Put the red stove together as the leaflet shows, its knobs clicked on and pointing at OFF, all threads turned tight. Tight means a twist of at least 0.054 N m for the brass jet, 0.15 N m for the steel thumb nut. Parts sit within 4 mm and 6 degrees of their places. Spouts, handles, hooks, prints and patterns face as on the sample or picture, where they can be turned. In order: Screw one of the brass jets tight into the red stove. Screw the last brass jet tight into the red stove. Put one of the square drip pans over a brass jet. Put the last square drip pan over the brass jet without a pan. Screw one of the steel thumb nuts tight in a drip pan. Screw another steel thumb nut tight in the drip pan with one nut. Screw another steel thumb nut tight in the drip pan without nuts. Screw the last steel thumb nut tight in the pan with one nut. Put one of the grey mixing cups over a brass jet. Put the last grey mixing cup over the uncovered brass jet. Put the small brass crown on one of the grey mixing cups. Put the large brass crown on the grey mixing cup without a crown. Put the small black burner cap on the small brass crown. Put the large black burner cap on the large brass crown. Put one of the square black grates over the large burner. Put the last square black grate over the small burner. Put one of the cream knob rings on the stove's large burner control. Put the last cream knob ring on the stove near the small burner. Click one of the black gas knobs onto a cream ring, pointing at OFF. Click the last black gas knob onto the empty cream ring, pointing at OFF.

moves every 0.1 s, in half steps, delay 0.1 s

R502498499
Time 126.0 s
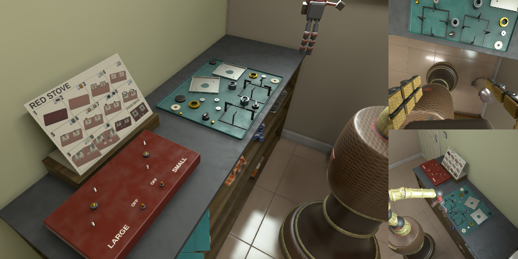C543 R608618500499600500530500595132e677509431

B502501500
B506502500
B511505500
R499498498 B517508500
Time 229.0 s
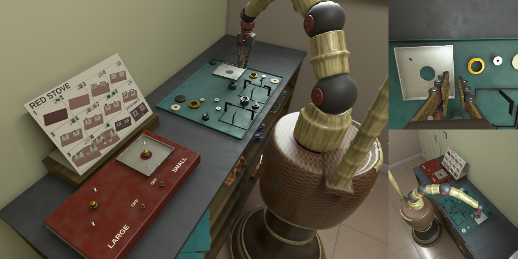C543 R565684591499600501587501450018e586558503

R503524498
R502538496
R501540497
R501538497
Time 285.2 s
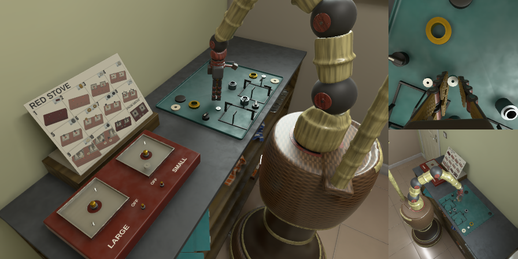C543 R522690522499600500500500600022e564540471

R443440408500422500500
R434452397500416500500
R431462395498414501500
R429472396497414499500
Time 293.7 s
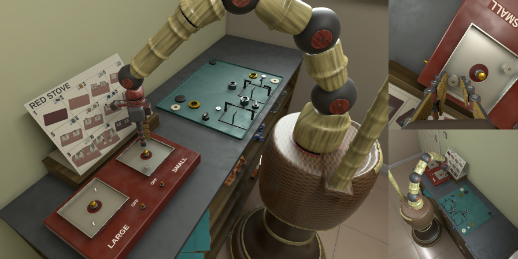C543 R445679432499600500506500400031e529545424

R501494502500452500500
R501490502498410501500
R501490502498386501500
R503492501500382500500
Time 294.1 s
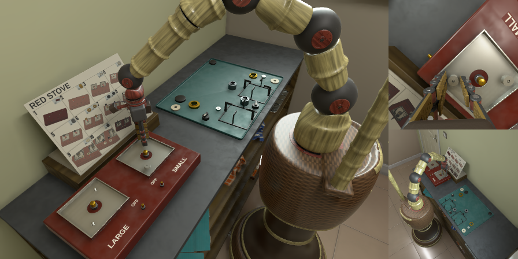C543 R445679432499600500538500407031e529545424

R504494500500384500500
R504496500500384500500
R504498502500384500500
R504498502500384500500
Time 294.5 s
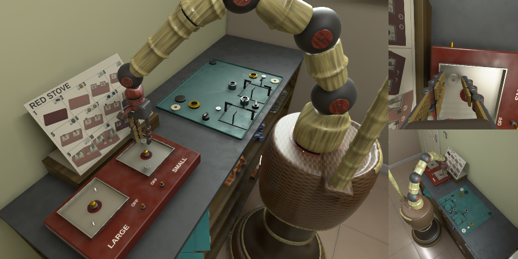C543 R445678432499600500595501468037e529544424

R503496501500384500500
R503496501500382500500
R501496502500382500500
R501496502500384500500
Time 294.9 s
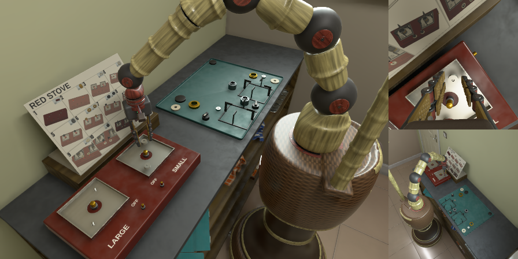C543 R445678432499600500587501550037e529544423

R503496501500384500500
R504496502500384500500
R504496502500384500500
R503496501500384500500
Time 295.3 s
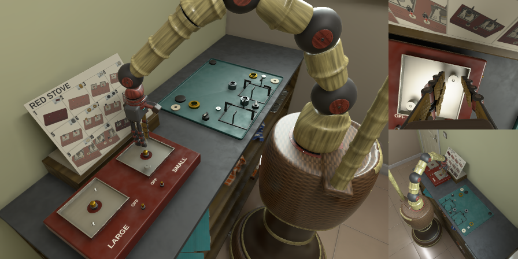C543 R445678432499600500520500598037e529544424

R503498501500384500500
R503498501500384500500
R503496501500384500500
R503496501500384500500
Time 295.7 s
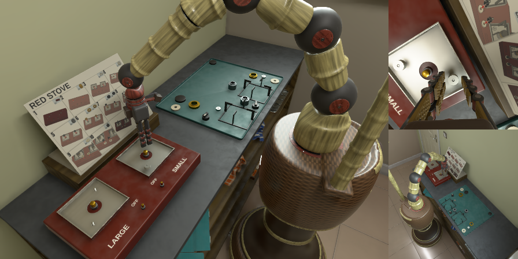C543 R445678432499600500440500580037e529544424

R501496502500382500500
R503496501500382500500
R503496501500384500500
R503496501500384500494
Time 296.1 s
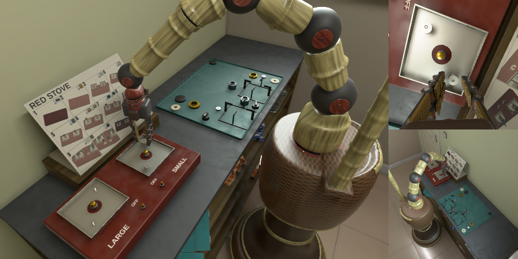C543 R445678432499600500400499507037e529544424

R503496501500384500500
R503498501500384500500
R504500502500384500500
R504504502498392501500
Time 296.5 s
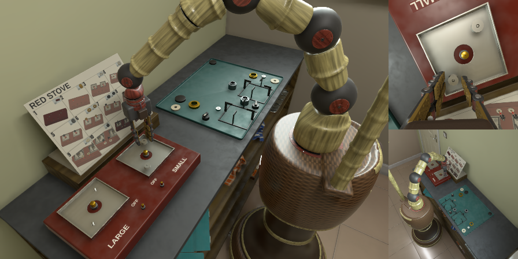C543 R445678432499600500429500430037e529544424

R503502501498430501477
hold
hold
hold
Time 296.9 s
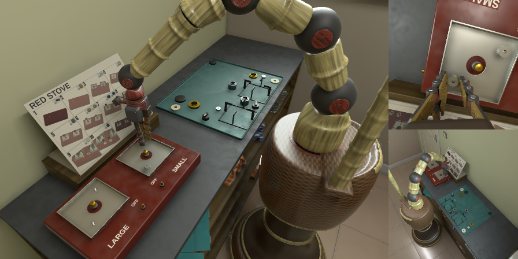C543 R445679432499600499474499404023e529545424

R503496501500500500500
hold
hold
R503496501500508500500
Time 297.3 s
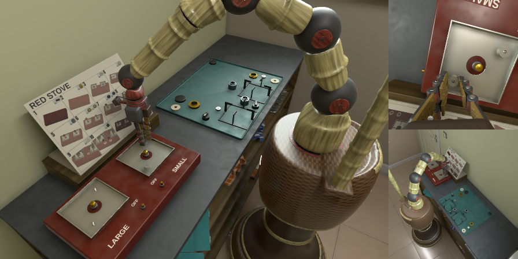C543 R445679432499600500473499404022e529545424

R503496501500548500500
R503496501500590500500
R503496501500612500500
R503496501500616500500
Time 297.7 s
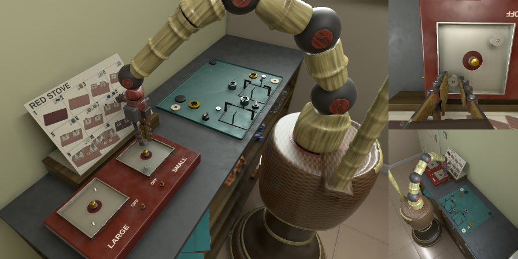C543 R445679432499600499444499417022e529545424

R503496501500616500500
R504496502500616500500
R504496502500616500500
R504496502500616500500
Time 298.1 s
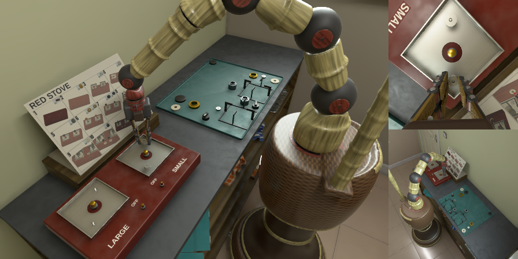C543 R445679432499600500401499487022e529545424

R504496502500618500500
R504496502500618500500
R504496502500616500500
R504496502500616500500
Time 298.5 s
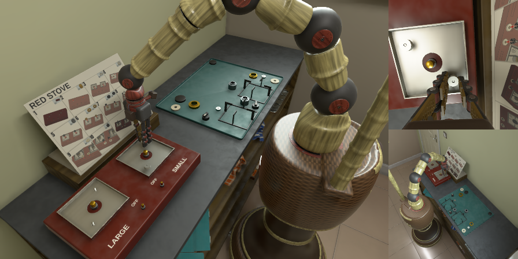C543 R445679432499600500425499567022e529545424

R504496502500616500500
R504496502500616500500
R504496502500616500500
R504496502500618500500
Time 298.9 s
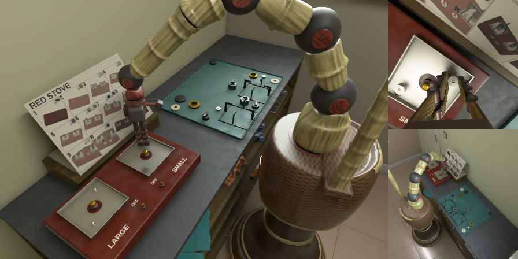C543 R445679432499600500500500600022e529545424

R504496502500618500500
R504496502500616500500
R503496501500616500500
R503496501500616500500
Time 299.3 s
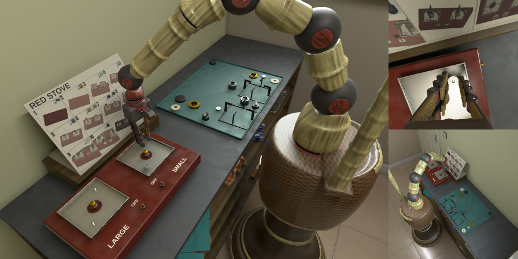C543 R445679432499600500575501566022e529545424

R503496501500618500500
R503496501500618500500
R503496501500616500500
R503496501500616500500
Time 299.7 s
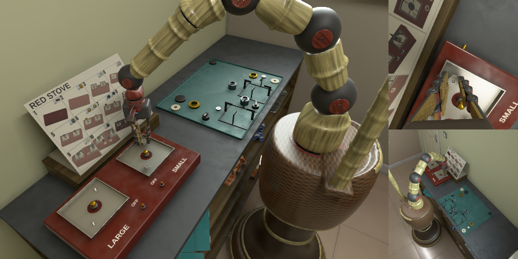C543 R445680432499600500599501486022e529545424

R503496501500616500500
R503496501500616500500
R503496501500618500500
R503496501500610500500
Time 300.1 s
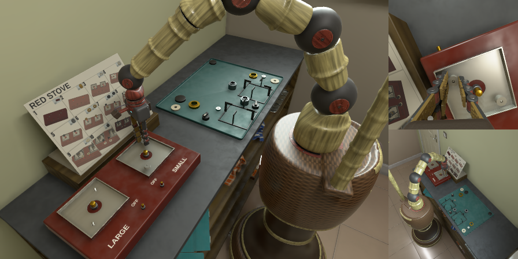C543 R445680432499600500556500417022e529545424

R503496501500570500500
hold
hold
hold
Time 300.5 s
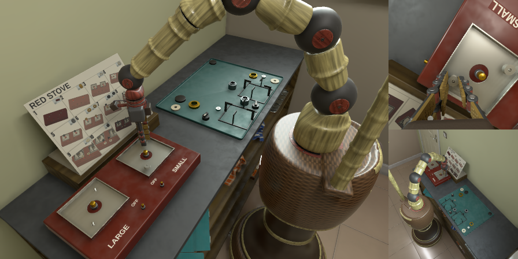C543 R445680432499600500507500400022e529545424

R503496501500500500510
R503496501500500500509
hold
hold
hold
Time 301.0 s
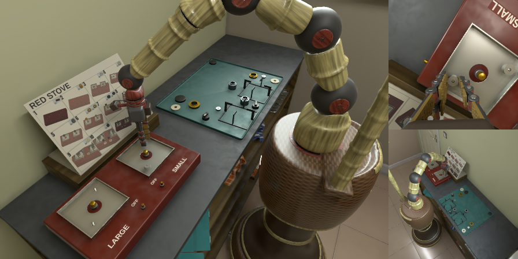C543 R445679432499600500507500400029e529545424

hold
R502494503500474500506
R502490503501430502500
R501488502499396503500
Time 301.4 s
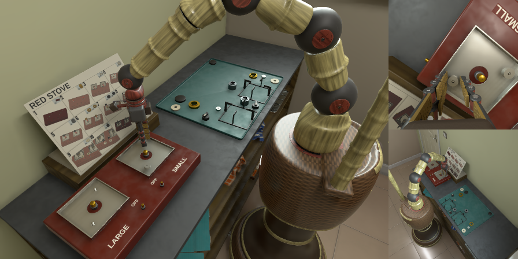C543 R445679432500600500520500402031e529545424

R503492501500384500500
R503494501500384500500
R503496501500384500500
R503496501500384500500
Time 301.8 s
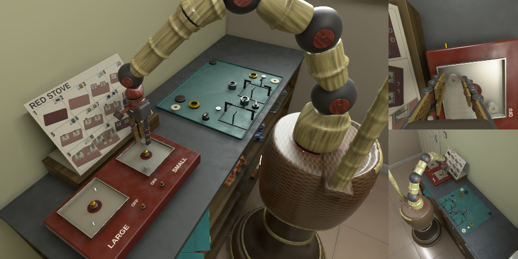C543 R445678432499600500586501448037e530545424

R503496501500384500500
R503496501500384500500
R504496502500382500500
R504496502500382500500
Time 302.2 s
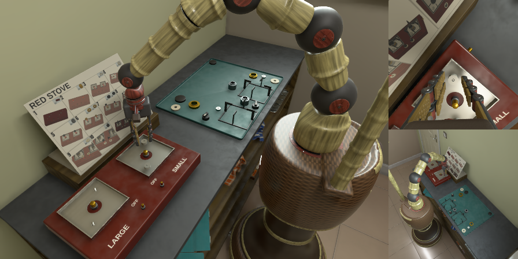C543 R445678432499600500595501530037e530545424

R503496501500384500500
R503498501500384500500
R503498501500384500500
R503496501500384500500
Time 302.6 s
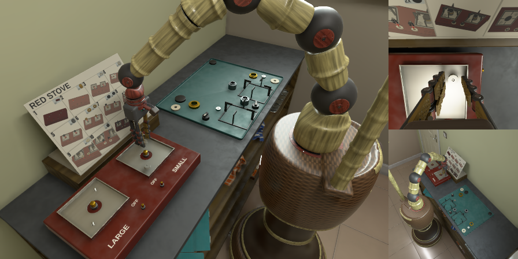C543 R445678432499600500540501592037e530545424

R501496502500384500500
R501496502500384500500
R504496502500384500500
R504496502500384500500
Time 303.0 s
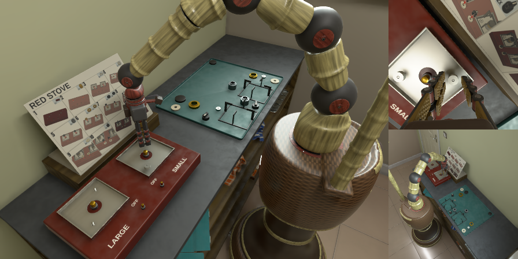C543 R445678432499600500458500591037e530545424

R503496501500384500500
R503496501500382500500
R503496501500382500500
R503498501500384500500
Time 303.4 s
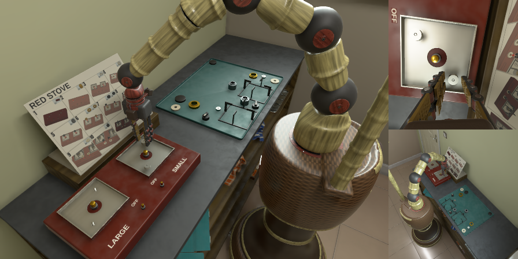C543 R445678432500600500404500528037e530545424

R503498501500384500500
R503496501498384501494
R503496501498384501500
R504498502501384502500
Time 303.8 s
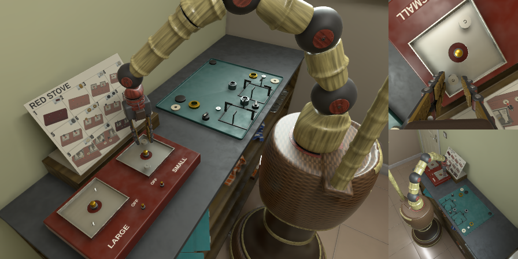C543 R445678432499600499416499446037e529545424

R504502502501384502500
R503504501500408500480
R503500501500454500500
hold
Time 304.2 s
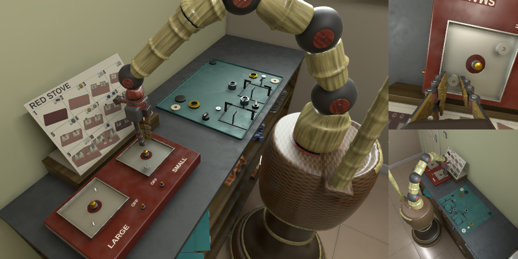C543 R445679432499600500472500404025e529545424

R504496502
hold
R504496502500500500500
hold
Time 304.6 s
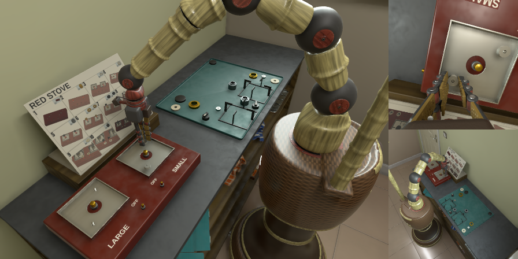C543 R445679431499600500473500404022e529545424

hold
R502496503500526500500
R502496503500572500500
R504496502500606500500
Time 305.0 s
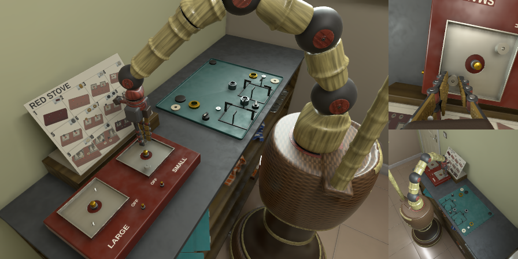C543 R445679431499600500462500408022e529545424

R504496502500616500500
R504496502500618500500
R504496502500618500500
R504496502500620500500
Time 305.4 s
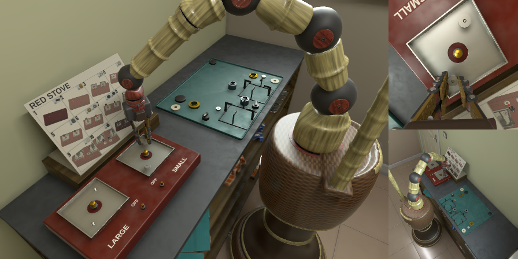C543 R445679432499600500406499466022e529545424

R504496502500620500500
R504496502500618500500
R505496501500618500500
R505496501500618500500
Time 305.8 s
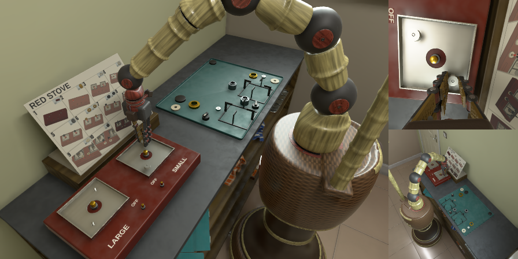C543 R445679432499600500413500548022e529545424

R505496501500618500500
R505496501501618502500
R504496500500618500500
R504496500500616500500
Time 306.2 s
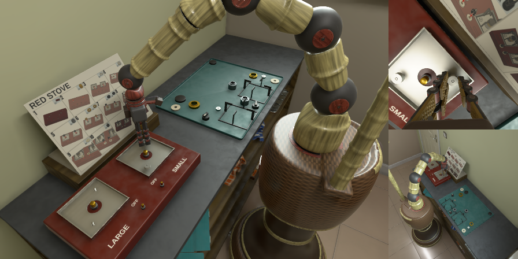C543 R445679432499600500479500598022e529545424

R504496500500616500500
R503496501500616500500
R503496501500618500500
R503496501500618500500
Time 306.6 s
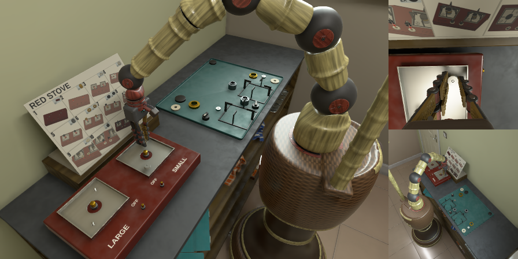C543 R445679432499600500560501580022e529545424

R503496501500616500500
R503496501500616500500
R503496501500616500500
R503496501500616500500
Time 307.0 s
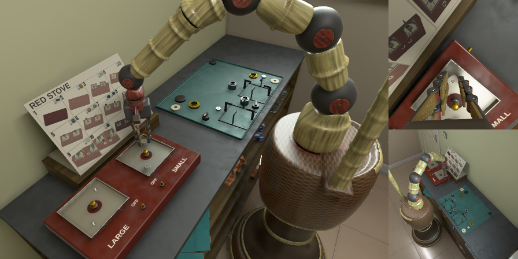C543 R445680432499600500600501508022e529545424

R501496502500618500500
R501496502500618500500
R501496502500616500500
R501496502500616500500
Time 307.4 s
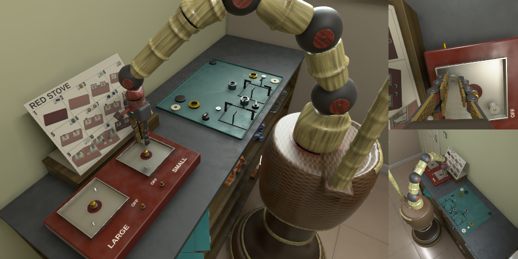C543 R445680432499600500572500430022e529545424

R501496502500616500500
R502496503500592500500
R502496503500546500500
Re484494500
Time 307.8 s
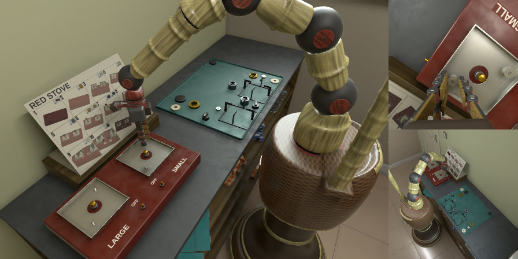C543 R445680431499600500508500400022e529546424

R502496503500502500500
hold
hold
R502496503500498500510
R502496503500498500509
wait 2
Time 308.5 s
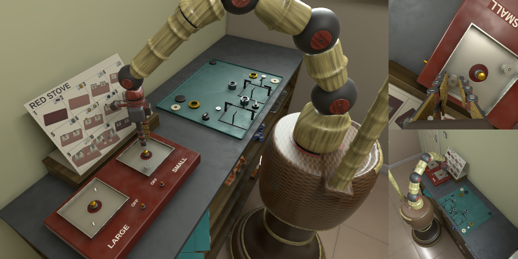C543 R445680431499600500506500400022e528545424

hold
hold
hold
hold
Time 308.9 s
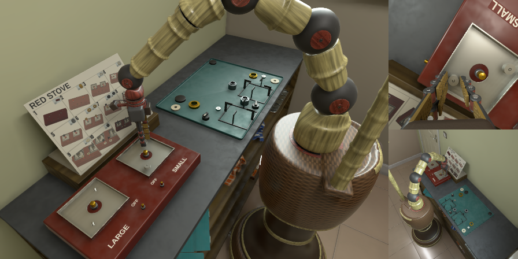C543 R445679432499600500506500400030e528545424

R503494501500474500506
R503490501500428500500
R501488502499394503500
R503492501498382501500
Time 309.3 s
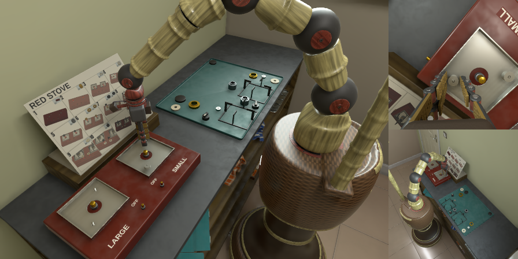C543 R445679432500600500529500404031e529545424

R504494500500382500500
R503496501500382500500
R503496501500382500500
R504498502500382500500
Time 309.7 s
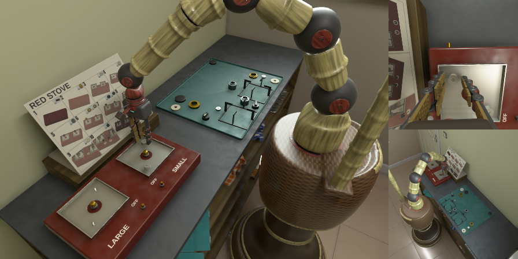C543 R445678432499600500591501459037e529544424

R504498502500382500500
R503496501500382500500
R503496501500382500500
R503496501500382500500
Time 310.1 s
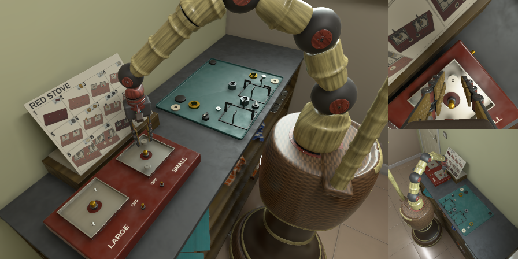C543 R445678432499600500590501543037e529544424

R503498501500384500500
R501496502500384500500
R504496502500382500500
R504496502500382500500
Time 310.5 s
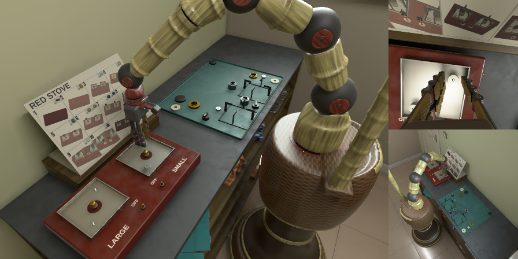C543 R445678432499600500527500596037e529544424

R503498501500382500500
R503498501500382500500
R503496501500382500500
R503496501500382500500
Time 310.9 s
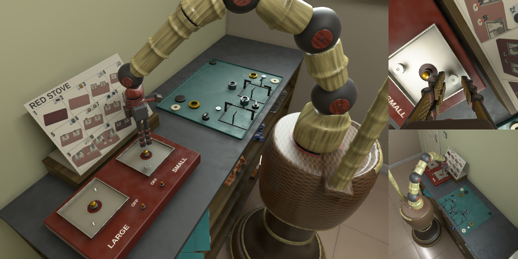C543 R445678432499600500445500583037e529544424

R503496501500382500500
R503498501500382500500
R503496501500382500494
R504496502500382500500
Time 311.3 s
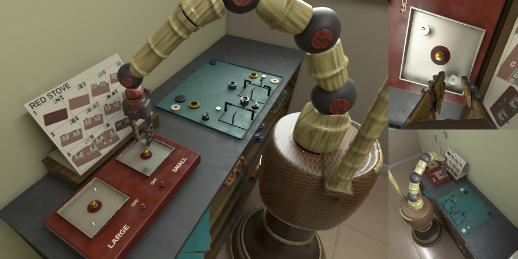C543 R445678432499600500401499512037e529544424

R504498502500382500500
R503502501500382500500
R503504501498408501500
R503500501498454501500
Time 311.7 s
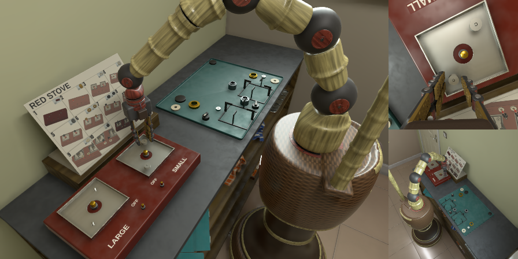C543 R445679432500600500426500433036e529545424

R503498501500488500480
hold
R503496501
hold
